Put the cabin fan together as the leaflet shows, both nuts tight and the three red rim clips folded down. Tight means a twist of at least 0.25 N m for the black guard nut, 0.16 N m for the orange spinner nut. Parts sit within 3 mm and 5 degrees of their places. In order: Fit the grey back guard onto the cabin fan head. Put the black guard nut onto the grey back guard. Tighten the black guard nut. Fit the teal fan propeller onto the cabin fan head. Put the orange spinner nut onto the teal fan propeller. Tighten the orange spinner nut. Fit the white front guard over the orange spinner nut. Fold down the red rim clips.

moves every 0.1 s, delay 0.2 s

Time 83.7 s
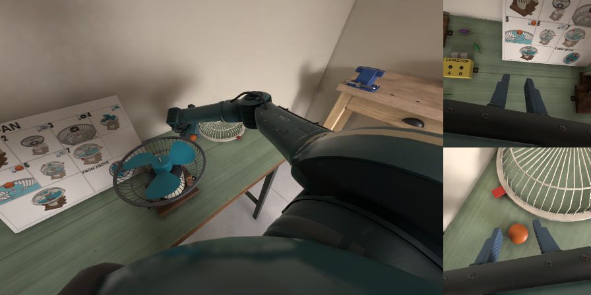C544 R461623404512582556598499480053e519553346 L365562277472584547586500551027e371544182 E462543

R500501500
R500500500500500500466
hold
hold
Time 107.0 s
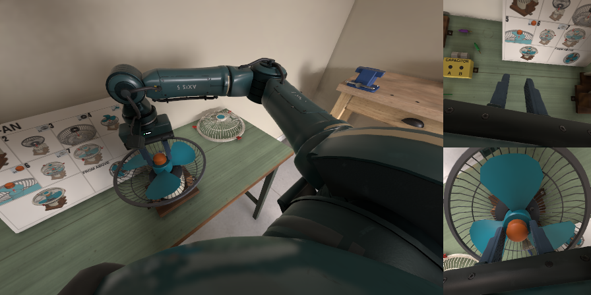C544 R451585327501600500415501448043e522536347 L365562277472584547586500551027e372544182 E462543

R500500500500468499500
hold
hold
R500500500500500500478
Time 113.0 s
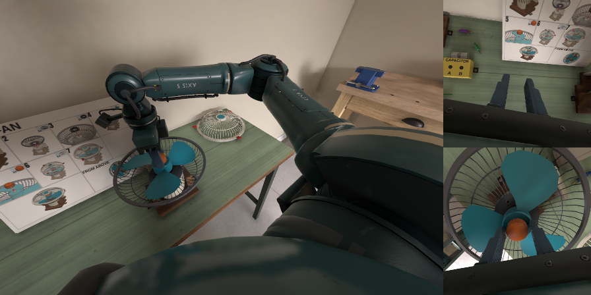C544 R451585327502600500460501592043e522534347 L365562277472584547586500551027e371544182 E462543

R500500500500446500500
R499500500500446500500
R500500500500446499500
R500500500500446499500
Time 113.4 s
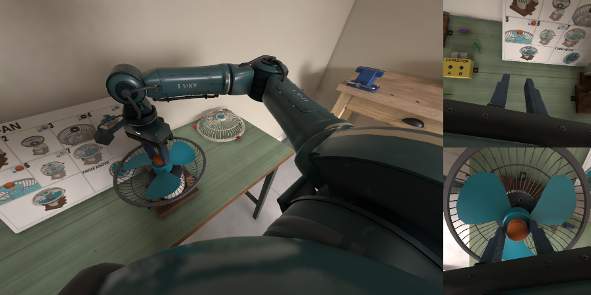C544 R451584327501600500406501534043e522534347 L365562277472584547586500551027e372544182 E462543

R500500500499446499500
R500500500499446499500
R500500500500446500500e501498500
R500500500500446500500
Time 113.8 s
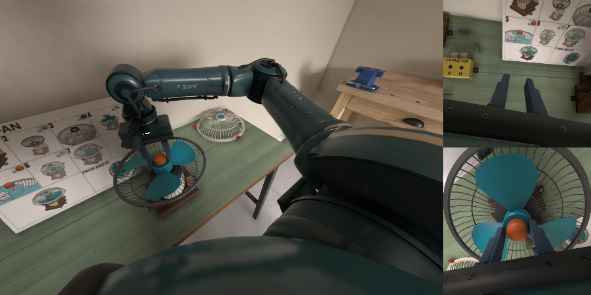C544 R451585327502600500410501456043e522536347 L365562277472584547586500551027e372544182 E462543

R500500500500450499500
R500500500500468499500
R500500500500488500500
hold
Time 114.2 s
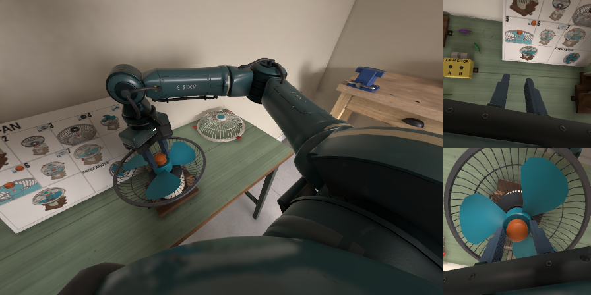C544 R451585327502600500464501407043e522536347 L365562277472584547586500551027e372544182 E462543

R500500500500500500478
hold
hold
hold
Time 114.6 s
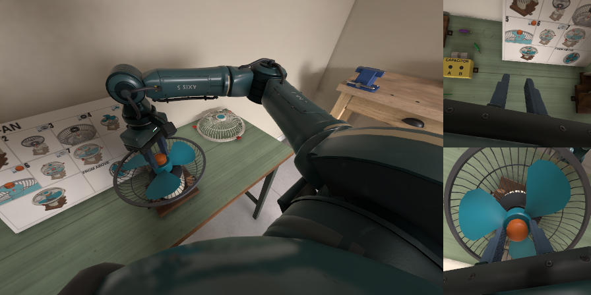C544 R451585327501600500468501405037e522536347 L365562277472584547586500551027e372544182 E462543

R500500500500504500500
R500500500500523500500
R500500500500543500500
R500500500500552501500
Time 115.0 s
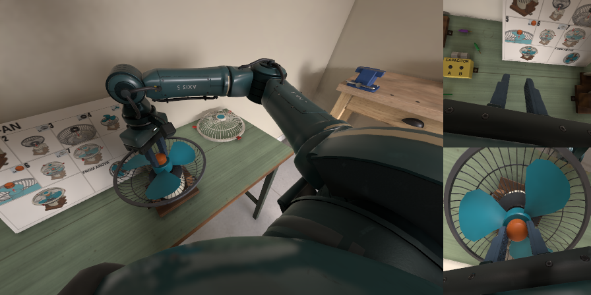C544 R451585327502600500463501407033e522536347 L365562277472584547586500551027e372544182 E462543

R500500500501554501500
R500500500501554501500
R500500500501554501500e501496500
R500500500501554500500
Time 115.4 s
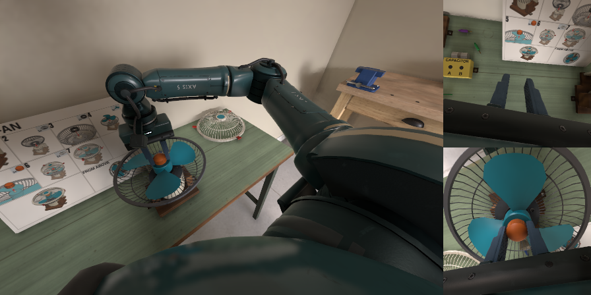C544 R451585327502600500409501459033e522536347 L365562277472584547586500551027e372544182 E462543

R500500500500554501500
R500500500501554501500
R500500500501554501500
R500500500501554501500e502495500
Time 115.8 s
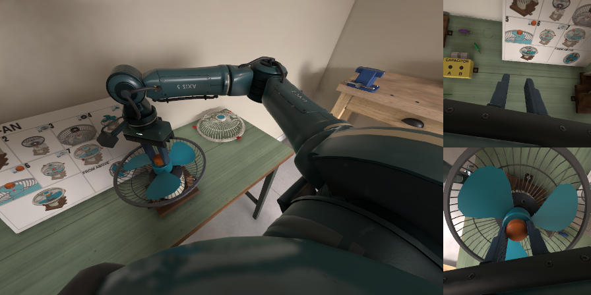C544 R451585327502600499404502528033e522535347 L365562277472584547586500551027e372544181 E462543

R500500500501554501500
R500500500501554501500
R500500500501554501500
R500500500502554500500
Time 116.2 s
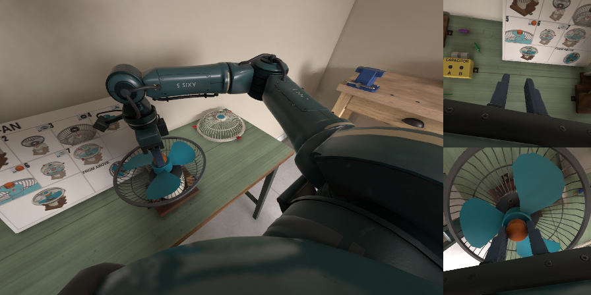C544 R451585327502600499463502593033e522533347 L365562277472584547586500551027e372544182 E462543

R500500500502555500500
R500499500502554500500
R500499500502554500500e502493500
R500499500502554500500
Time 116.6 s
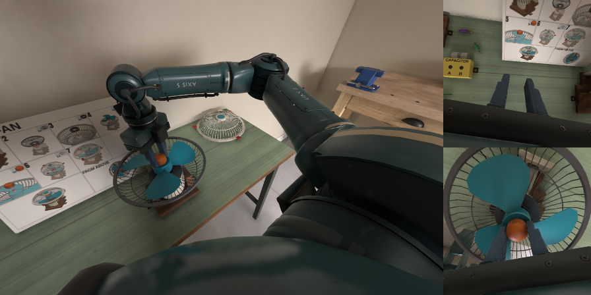C544 R451585327502600499541501591033e522533347 L365562277472584547586500551027e372544182 E462543

R500499500502554500500
R500499500501554500500
R500499500501554500500
R500499500501554500500
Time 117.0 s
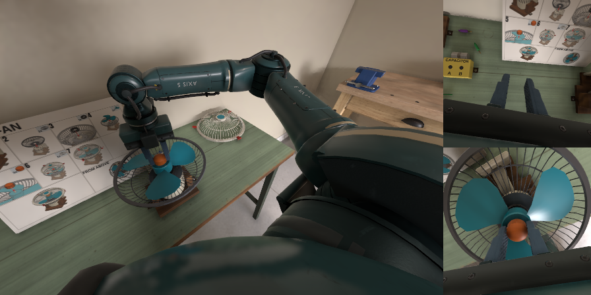C544 R451585327501600499594499534033e523531347 L365562277472584547586500551027e372544181 E462543

R500499500501554500500
R500499500501555500500e500493499
R500499500501551500500
R500499500501532500500
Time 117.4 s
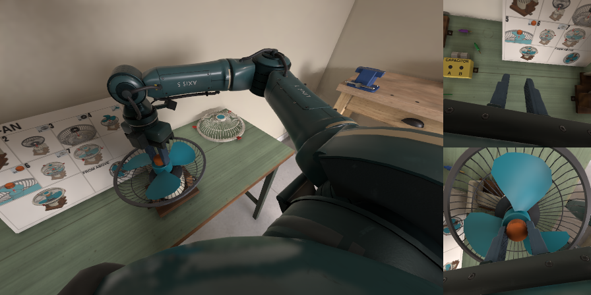C544 R451585327501600500590499456033e523531347 L365562277472584547586500551027e372544181 E462543

hold
hold
hold
R500499500500500500510
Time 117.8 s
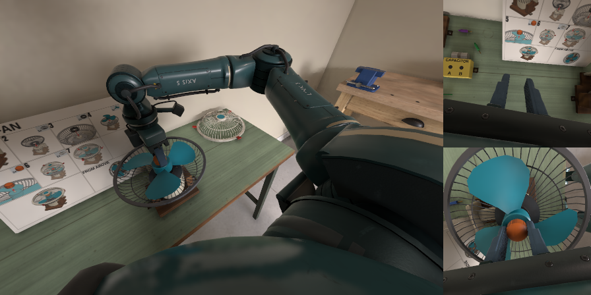C544 R451585327501600499566499425033e523529347 L365562277472584547586500551027e372544182 E462543

hold
hold
hold
R500500500501488500500
R500500500500467500500
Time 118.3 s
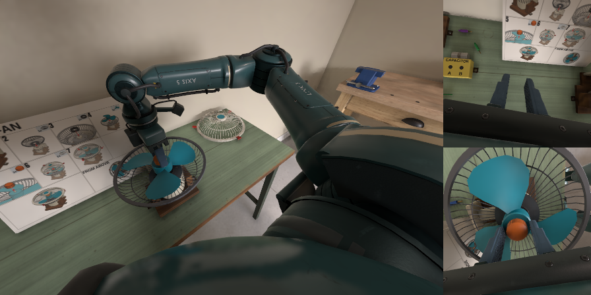C544 R451584327501600499566499425043e523529347 L365562277472584547586500551027e371544182 E462543

R500501499500452499500
R500501500500447499500
R500500500499446500500
R500500500499446500500
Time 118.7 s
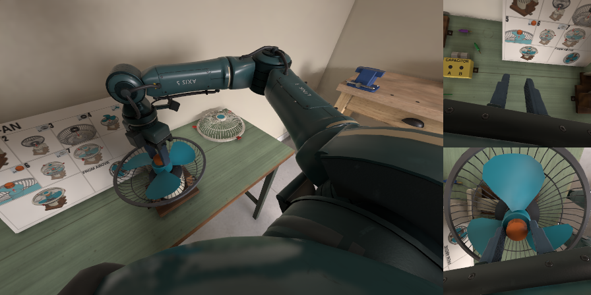C544 R451585327502600500591499458043e522530347 L365562277472584547586500551027e371544182 E462543

R500500500500446500500
R500500500500445499500e500499500
R500500500500446499500
R500500500500446500500
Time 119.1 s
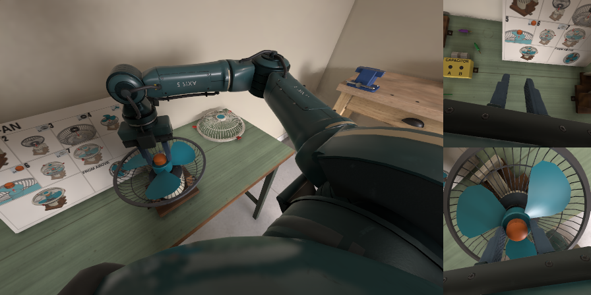C544 R451585327501600500593499537043e522532347 L365562277472584547586500551027e371544182 E462543

R500500500499446500500
R500500500499446499500
R500500500500446499500
R500500500500446500500
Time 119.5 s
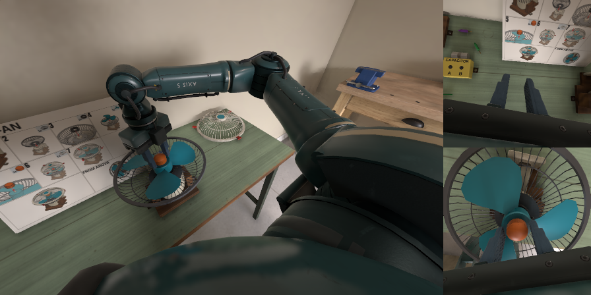C544 R451585327501600500538500593043e522532347 L365562277472584547586500551027e372544182 E462543

R500500500499446500500
R500500500499446500500
R500500500500446500500
R500500500500446499500e500499500
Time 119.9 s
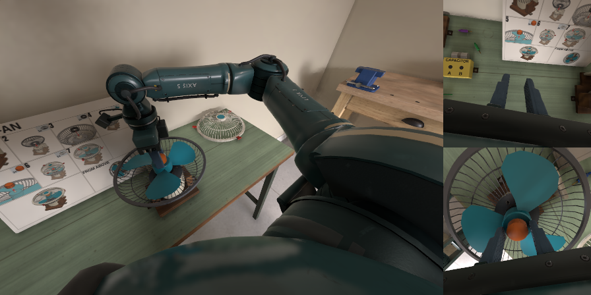C544 R451585327501600500469500595043e522534347 L365562277472584547586500551027e372544182 E462543

R500500500500446499500
R500500500499446499500
R500500500499446500500
R500500500500446500500
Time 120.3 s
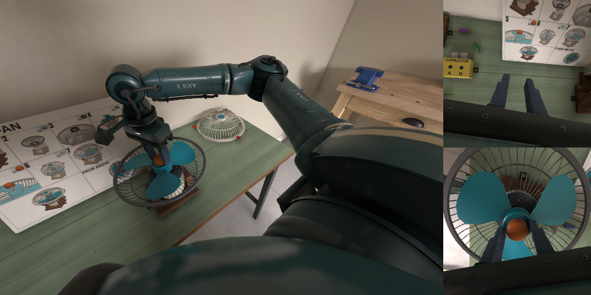C544 R451585327501600500406501534043e522534347 L365562277472584547586500551027e372544182 E462543

R500500500500446500500
R500500500500446499500
R500500500500446499500
R500500500499446499500e500499500
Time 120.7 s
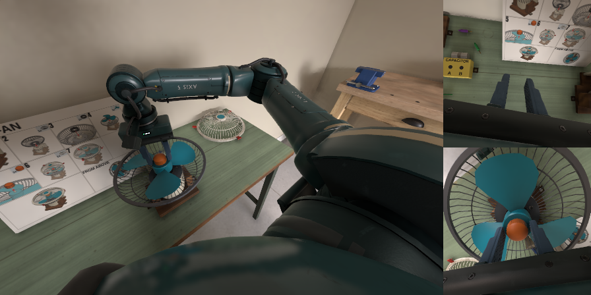C544 R451585327501600500410501456043e522536347 L365562277472584547586500551027e372544182 E462543

R500500500499458500500
R500500500500479500500
hold
hold
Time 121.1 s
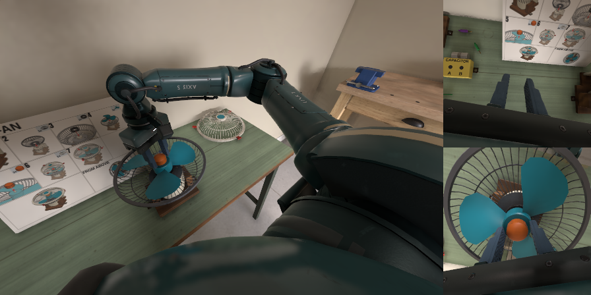C544 R451585327501600499464500407043e522536347 L365562277472584547586500551027e372544182 E462543

R500500500500501500478
hold
R500500500500500500500
hold
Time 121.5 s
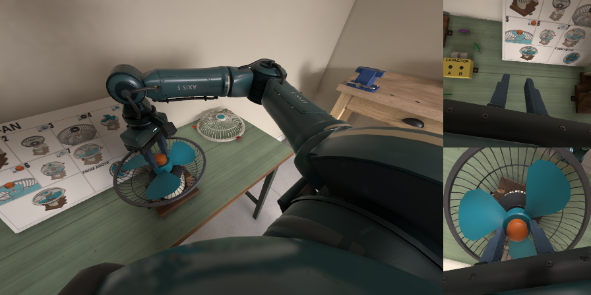C544 R451585327502600500468500405041e522536347 L365562277472584547586500551027e372544182 E462543

hold
hold
R500500500500512500500
R500500500500532500500
R500500500501547500500
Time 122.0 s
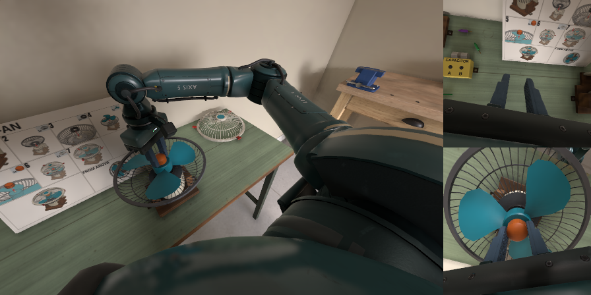C544 R451585327501600500468500405033e522536347 L365562277472584547586500551027e372544182 E462543

R500500500501552500500
R500500500501552500500
R500500500501552500500
R500500500501553500500e501495500
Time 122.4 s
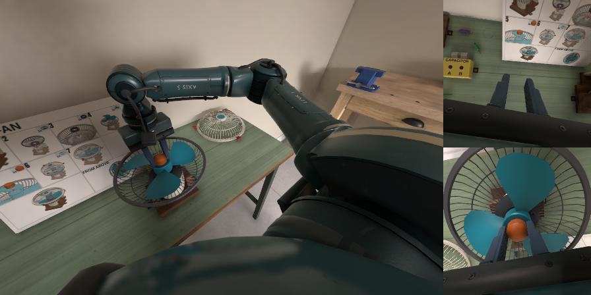C544 R451585327502600499420501440033e522536347 L365562277472584547586500551027e372544182 E462543

R500500500501553500500
R500500500501552500500
R500499500501552500500
R500499500501553500500
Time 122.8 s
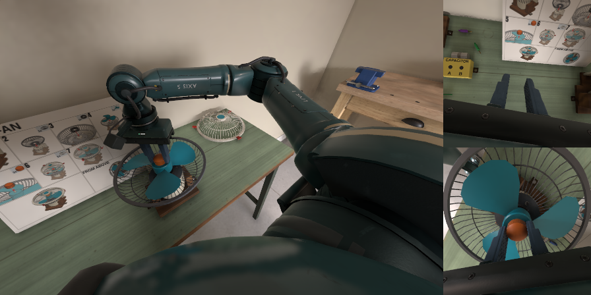C544 R451585327501600499400501504033e522535347 L365562277472584547586500551027e372544182 E462543

R500499500501553500500
R500499500501552500500
R501499500502552500500e501495500
R501499500502553500500
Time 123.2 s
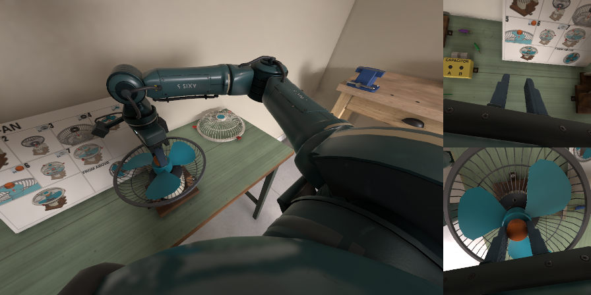C544 R451585327501600499440502580033e522534347 L365562277472584547586500551027e372544181 E462543

R501499500501553500500
R501499500501552500500
R501499500501552500500e499494499
R501499500502553500500
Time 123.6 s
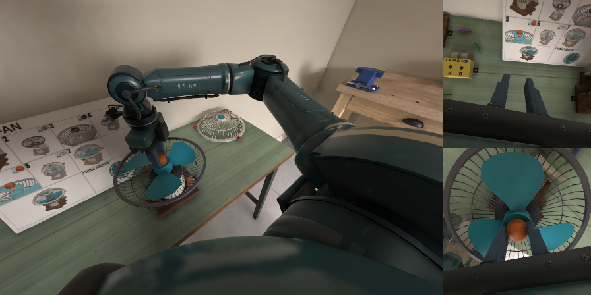C544 R451585327501600499513501599033e522534347 L365562277472584547586500551027e372544181 E462543

R501499500502553500500
R500499500501552500500
R500499500501552500500
R500499500501553500500
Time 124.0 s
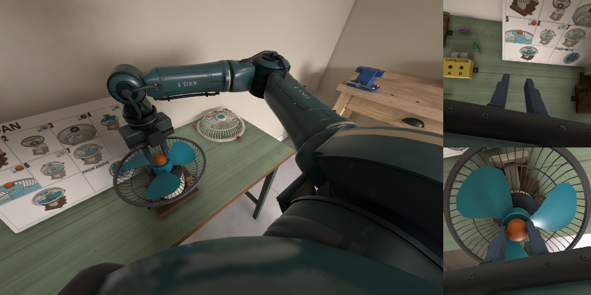C544 R451585327501600499579500561033e523532347 L365562277472584547586500551027e372544181 E462543

R500499500501553500500e499493499
R500499500501552500500
R500499499501552500500
R500499499500541500500
